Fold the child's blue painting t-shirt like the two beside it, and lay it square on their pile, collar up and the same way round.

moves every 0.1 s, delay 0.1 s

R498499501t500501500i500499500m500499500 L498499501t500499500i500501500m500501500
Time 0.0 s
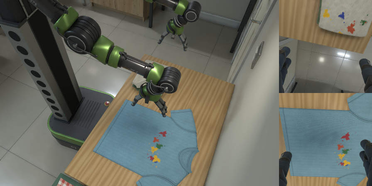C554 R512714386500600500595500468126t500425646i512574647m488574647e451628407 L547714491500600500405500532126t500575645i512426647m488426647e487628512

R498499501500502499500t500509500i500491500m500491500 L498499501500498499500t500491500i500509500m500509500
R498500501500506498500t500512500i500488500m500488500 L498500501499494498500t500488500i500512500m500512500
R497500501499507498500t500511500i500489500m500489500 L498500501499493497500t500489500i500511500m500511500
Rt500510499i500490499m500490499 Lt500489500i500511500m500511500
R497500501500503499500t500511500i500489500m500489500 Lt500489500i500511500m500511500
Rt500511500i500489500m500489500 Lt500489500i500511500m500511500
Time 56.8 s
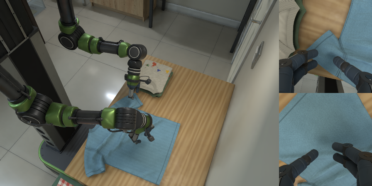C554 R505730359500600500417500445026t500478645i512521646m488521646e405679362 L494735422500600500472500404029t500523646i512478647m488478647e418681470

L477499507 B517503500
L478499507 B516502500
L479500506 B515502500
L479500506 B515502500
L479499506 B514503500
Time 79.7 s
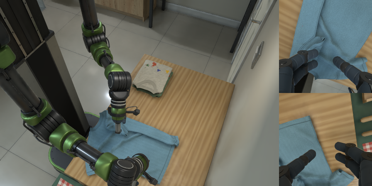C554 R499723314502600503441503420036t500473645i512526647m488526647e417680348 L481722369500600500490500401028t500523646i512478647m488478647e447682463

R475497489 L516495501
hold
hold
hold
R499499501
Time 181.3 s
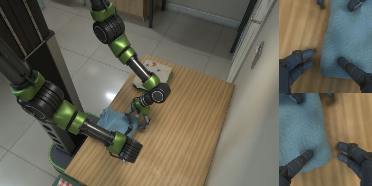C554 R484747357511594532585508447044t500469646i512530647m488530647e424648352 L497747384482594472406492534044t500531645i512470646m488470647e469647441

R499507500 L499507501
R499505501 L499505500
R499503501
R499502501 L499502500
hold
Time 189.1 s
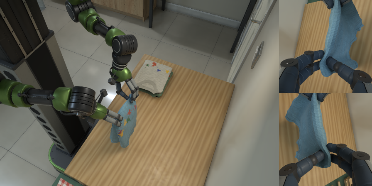C554 R479695360561579506572448454001t500492642i512510645m488511645e373647366 L492695386533579448419552528001t500508642i512490645m488490645e434648478

R502483499498500496500 L502483499498500496500
R501488500 L501488499
R500493500
hold
L500498501
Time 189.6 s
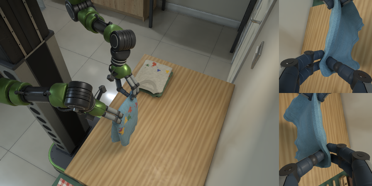C554 R479690359564576505570444455001t500492642i512510645m488511645e372647366 L492690386536576446422556527001t500508642i512490645m488490645e434648479

hold
hold
hold
hold
L499500500
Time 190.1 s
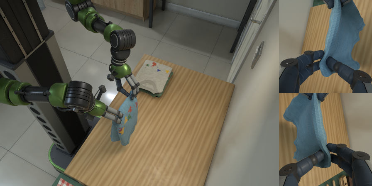C554 R479690359564576505569444455001t500492642i512510645m488511645e372647366 L492690386536576446422556527001t500508642i512490645m488490645e433648479

R499499501
hold
hold
hold
hold
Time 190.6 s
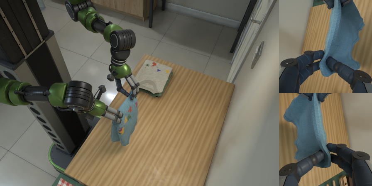C554 R479689359564576505570444455001t500492642i512510645m488511645e372647366 L492690386536576446422556527001t500508642i512490645m488490645e434648479

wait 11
R502499498500501499500 L504499497500502499500
R505499495499503499500 L509499493499504499500
R508499492499505498500 L514499489499506498500
R510499490498507497500 L518499486499507497500
R512499488498508497500 L520499484498509497500
R513499487498510496500 L522499482498509496500
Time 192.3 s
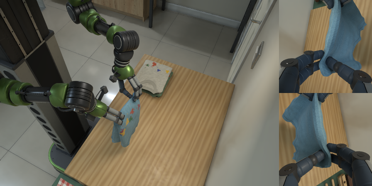C554 R481689357566575501567443452001t500492642i512510645m488511645e373647366 L496690383534575444424557530001t500508642i512490645m488490645e436649475

R515499486498511496500 L524499481498510496500
R515499485498512496500 L525498479498511496500
R516499485497512496500i500479489 L527498477498512497500
R517498484497513497500 L528498476497513497500
R517498484497513497500 L529498474497514497500
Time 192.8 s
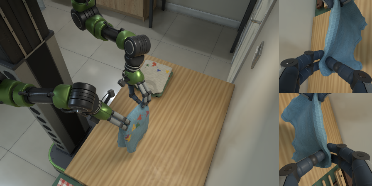C554 R487689351569572490556438445001t500492642i512510645m488511645e375648365 L505689375530572437432562539001t500508642i512490645m488490645e443651466

R518498484497514497500 L529498474497514497500
R518498484497515497500 L529498473498515497500
R518498484497515497500 L529498472498515497500
R518498484498515497500 L529498472498515497500
R517498485498515498500 L529498472497515498500
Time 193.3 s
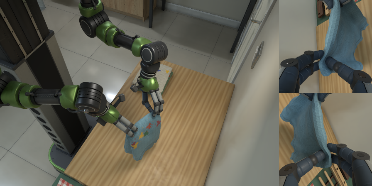C554 R495688344568569474543434438001t500492642i512510645m488512645e380649364 L516689364519569430442566549001t500508642i512490645m488490645e454651454

R517498485498515498500 L528498472497515498500
R517498486498515498500 L527497472498515498500
R516499486498515499500 L525497473498515498500
R516498487498515499500 L523497474498514499500
R514498488498514499500 L521498475498513499500
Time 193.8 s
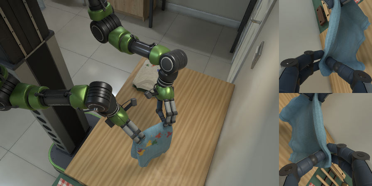C554 R502688338563566459528432433001t500492642i512510645m488511645e387650362 L527688353506566425455569557001t500508642i512490645m488490645e468648442

R514498490498513499500 L520498477499512499500
R512498491498511499500 L517498479499511499500
R511498492499510499500 L515498482499510499500
L510498488
R503499497
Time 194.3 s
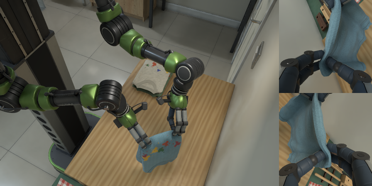C554 R507688333555565447516430430001t500493642i512510645m488511645e394651361 L535688344494565424465570562001t500508642i512490645m488490645e479642432

hold
R499499500 L499499500500501500500
hold
hold
hold
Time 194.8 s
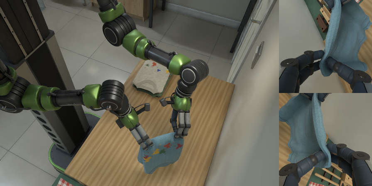C554 R508688332554564446513430430001t500493642i512510645m488511645e395651361 L536688342492564424468571563000t500508642i512490645m488490645e481641430

hold
hold
hold
hold
hold
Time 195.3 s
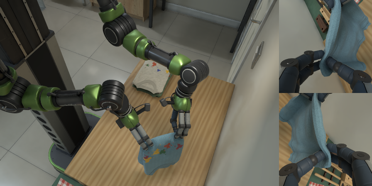C554 R508688332554565446514430430001t500493642i512510645m488511645e395651361 L536688342491564424468570563000t500508642i512490645m488490645e481641430

hold
hold
hold
hold
R499499501
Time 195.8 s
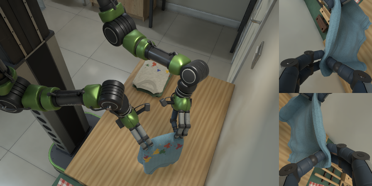C554 R508688332554565446514430430001t500493642i512510645m488511645e395651361 L536688342491564424468570563000t500508642i512490645m488490645e481641430

hold
B498502499
B494508495
B489517490
B483526486
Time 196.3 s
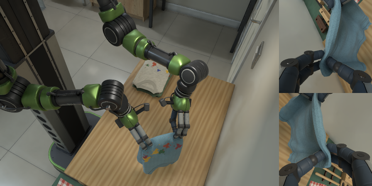C554 R507688333553565446513430430001t500493642i512510645m488511645e394651362 L535688342491565424468570564000t500508642i512490645m488490645e481641432

B477533482
B473540478
B469546474
B466551471
B464554469
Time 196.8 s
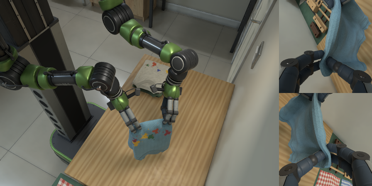C554 R497687351549564441507430429001t500493642i512510645m488511645e388651385 L525688358485564425473570566000t500508642i512490645m488490645e479641449

B463557468
B462558468
B462558468
B463556469
B464554470
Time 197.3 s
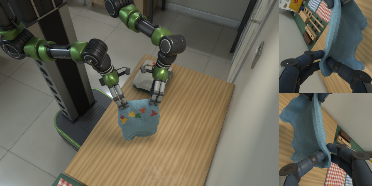C554 R485687377542564436499430429001t500493642i512510645m488511645e381651424 L514688380476564427481570568000t500508642i512490645m488490645e479641475

B467550472
B470544475
B475538479
R499500498500501500500 B479531482
B485523486
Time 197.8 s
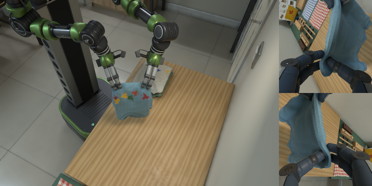C554 R478687399535564432492430429001t500493642i512510645m488511645e378651456 L507688400469564430488571570000t500508642i512490645m488490645e481640498

B490514492
B495507497
B497506496
B497512490
B494523482
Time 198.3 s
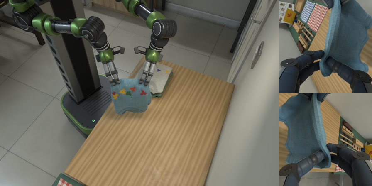C554 R476688403533565431490430429001t500493642i512510645m488511645e378651466 L505688403467564431490570570000t500508642i512490645m488490645e482640505

L501498505 B490535474
B487545467
B485552462
B484558457
B484562454
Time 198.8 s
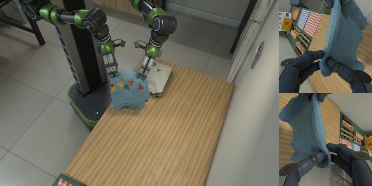C554 R474687417525564428482430431001t500493642i512510645m488511645e383651486 L504688413460564435498571571000t500508642i512490645m488490645e490641515

B484565451
B484566450
B483565450
B483563453
B484559456
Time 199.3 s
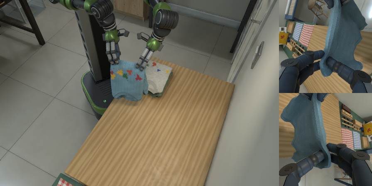C554 R474688433513565425471430435001t500493642i512510645m488511645e398651521 L502688425450564442509570570000t500508642i512490645m488490645e508640529

B486553460
B488546465
B490537472
B492528479
B495517487
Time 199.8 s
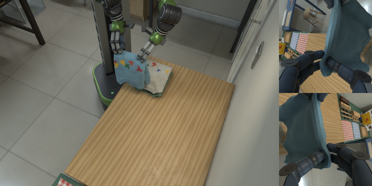C554 R477687450501564423462430440001t500493642i512510645m488511645e413651546 L504688438442564450519571568000t500508642i512490645m488490645e523640538

B498507494
hold
hold
hold
hold
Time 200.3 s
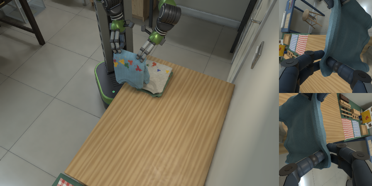C554 R476688451500565424461430441001t500493642i512510645m488511645e415651550 L503688438441564451521570568000t500508642i512490645m488490645e526640540

hold
hold
hold
hold
hold
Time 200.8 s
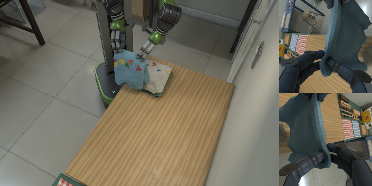C554 R477687451500564423461430441001t500493642i512510645m488511645e415651550 L504688439441564451521570568000t500508642i512490645m488490645e526641540

hold
hold
hold
hold
hold
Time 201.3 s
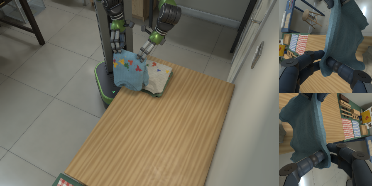C554 R477688451500564424461430441001t500493642i512510645m488511645e415651550 L503688438441564451521570568000t500508642i512490645m488490645e526641540

hold
hold
hold
hold
hold
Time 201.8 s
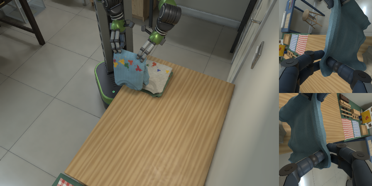C554 R477688451500564424461430441001t500493642i512510645m488511645e415651550 L503688438441564451521570568000t500508642i512490645m488490645e526641540

hold
hold
hold
hold
hold
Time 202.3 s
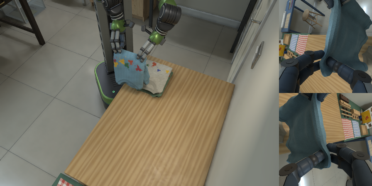C554 R477688451500564424461430441001t500493642i512510645m488511645e415651550 L503688438441564451521570568000t500508642i512490645m488490645e526641540

hold
hold
hold
hold
hold
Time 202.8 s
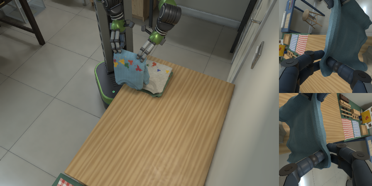C554 R477688451500564424461430441001t500493642i512510645m488511645e415651550 L503688438441564451521570568000t500508642i512490645m488490645e526641540

hold
hold
hold
hold
hold
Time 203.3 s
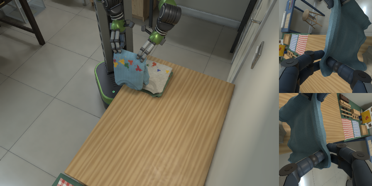C554 R477688451500564424461430441001t500493642i512510645m488511645e415651550 L503688438441564451521570568000t500508642i512490645m488490645e526641540

hold
hold
hold
hold
hold
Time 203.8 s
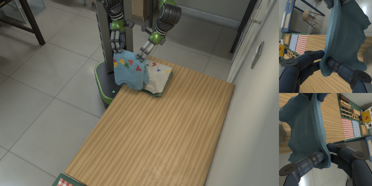C554 R477688451500564424461430441001t500493642i512510645m488511645e415651550 L503688438441564451521570568000t500508642i512490645m488490645e526641540

hold
hold
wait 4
R502500498499500501500 L503499498499500500500
R505500494 L505499495
R508500490498499502500 L508499491498500501500
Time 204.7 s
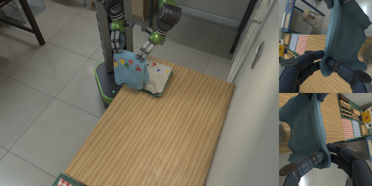C554 R477688451500564424461430441001t500493642i512510645m488511645e416651550 L503688438441564451521570568000t500508642i512490645m488490645e526640540

R510500488 L510500489498499501500
R510500487497499501500 L511500487497499501500
R511501486497499501500 L512501487497499501500
R511501486496499501500 L512501487496499501500
R512502486496499502500 L512502487496499501500
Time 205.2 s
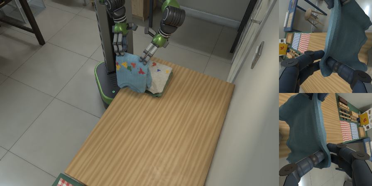C554 R480688446500562422463427442001t500493642i512510645m488511645e419651546 L507688434440562449519573566000t500508642i512490645m488490645e527639537

R512503486496500502500 L512502486496499501500
R512504486496500502500 L512503487496500502500
R512504488496500501500 L512504488496500502500
R511504489496499501500 L512505489496500502500
R511505491496499502500 L512505490496499502500
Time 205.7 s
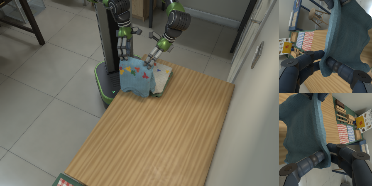C554 R485689440499558419465424446001t500493641i512510645m488511645e423651541 L512689428439558446517576562000t500507642i512490645m488490645e530636533

R510506492496499502500 L511506492496499502500
R510508493495500502500 L510507493495500502500
R509510494495500502500 L510509494495500502500
R509512495495500502500 L509512496494500502500
R508514496495500502500 L508514496495500502500
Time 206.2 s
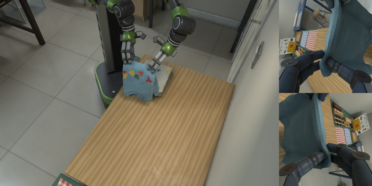C554 R489692436498553415467420450001t500493641i512510645m488511645e426651538 L516692424438553442515580558000t500507642i512490645m488490645e532634530

R507515497495500502500 L507515497495500502500
R505515498495500502500 L505515498496500501500
R504514500 L504514501496500501500
R502513503497500501500 L503512503
R502511506 L503511506
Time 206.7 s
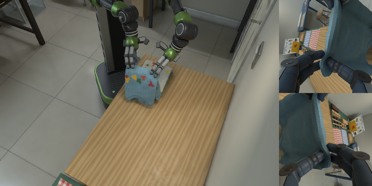C554 R492698435496548412470416456000t500493641i512510645m488511645e427650537 L519698423437548439513584553000t500507642i512490645m488490645e534633529

R503509509 L503510509499500500500
R504508511499500500500 L504508511499500500500
R505507512 L505507512
R505506513 L505505512499500500500
R504505512 L505505512
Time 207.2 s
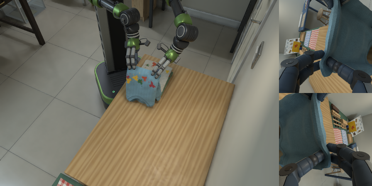C554 R493702437496546411470415457000t500493641i512510645m488511645e427650538 L520702425436546438512585551000t500507642i512490645m488490645e535634531

R503504509 L503503509
hold
hold
hold
hold
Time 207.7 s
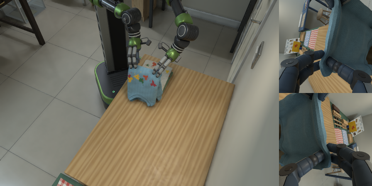C554 R495703440496546411470415457000t500493641i512510645m488511645e427651539 L522703428436546438512585551000t500507642i512490645m488490645e535636534

hold
hold
R499498501
L499498502
hold
hold
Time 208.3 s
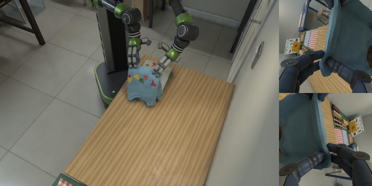C554 R495703440496546411470415457000t500493641i512510645m488511645e427651539 L522703428436546438512585551000t500507642i512490645m488490645e535636534

R499499501 L499499501
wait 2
R500500504 L501500504
R501501507 L502501507
R503502510 L503502510
R504502511 L504501511
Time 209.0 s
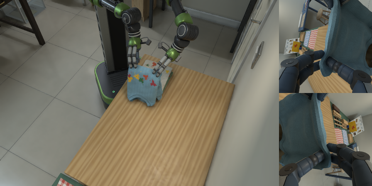C554 R495703441496546411470415457000t500493641i512510645m488511645e427651539 L522704429436546438512585551000t500507642i512490645m488490645e535637535

R505502513 L504502513
R505503514 L505503514
R505503515 L505503515
R506504515 L506503516
R506504517 L506503517
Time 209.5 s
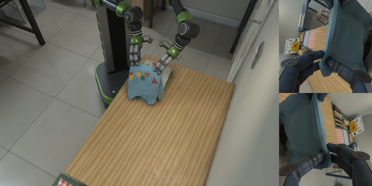C554 R497705446496546411470415457000t500493641i512510645m488511645e426651540 L524705434436546438512585551000t500507642i512490645m488490645e535639539

R506503517 L507503518
R507503518 L507503518
R507503519 L507503519
R508504519 L508503519
R508504519 L508504519
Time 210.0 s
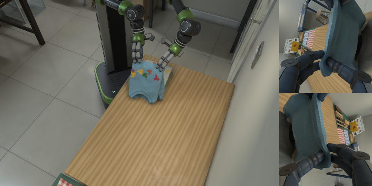C554 R500706452496546411470415457000t500493641i512510645m488511645e425651541 L527706440436546438512585551000t500507642i512490645m488490645e535642545

R508505519 L508505518
R507507519 L507507519
R507509519 L507508519
R507510518 L507510519
R507511518 L507511518
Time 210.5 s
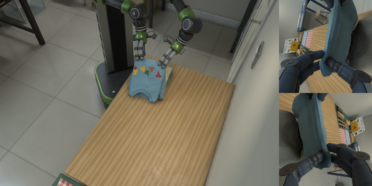C554 R503709459496546411470415457000t500493641i512510645m488511645e425651542 L530709447436546438512585551000t500507642i512490645m488490645e534645551

R507511517 L507511517
R507512517 L507512517
R506512517 L506512517
R506512516 L506512516
R505512516 L505512516
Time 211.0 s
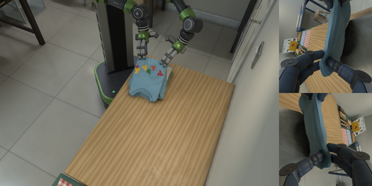C554 R506714466496546411470415457000t500493641i512510645m488511645e426651542 L533714454436546438512585551000t500507642i512490645m488490645e534646555

R505512515 L505512515
R505512515 L505512515
R504511513 L505511513
R504511513501500500500 L505511512501500500500
R504510511 L504510511
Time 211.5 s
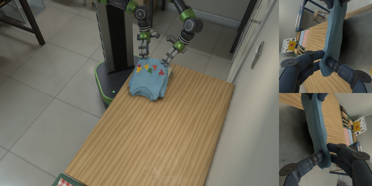C554 R508718471496546411470415457000t500493641i512510645m488511645e428651542 L535718459436546438512585551000t500507642i512490645m488490645e534647558

R504510511 L504510511501500499500
R504509510 L503509510
R502508509 L502508509
R501505506 L501505506
hold
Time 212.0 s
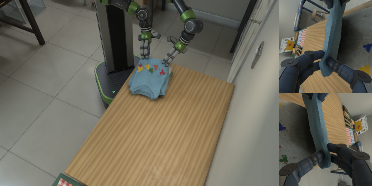C554 R510722475496547412470415457000t500493641i512510645m488511645e430650542 L537722462437547438512585552000t500507642i512490645m488490645e534647559

hold
hold
R499500501
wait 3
R500501503 L501501503
R501503505 L502503506
R503506508501500499500 L503506509501500500500
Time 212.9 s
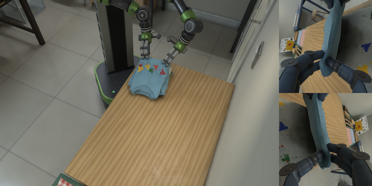C554 R510723475496547412470415456000t500493641i512510645m488511645e430650542 L537723463437547439513585552000t500507642i512490645m488490645e534647559

R504507510 L503507510
R504508511 L503508511
R504509512 L504509512
R504510512 L504510513
R504511513501500500500 L505511513501500499500
